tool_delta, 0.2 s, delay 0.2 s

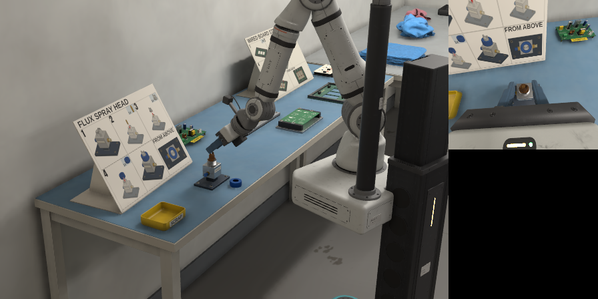R -34 793 1931, -62 69 37, 51 1 86, 36. Camera 918, 0 38 92, 100 0 0

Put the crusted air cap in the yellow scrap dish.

R489499521500500500495
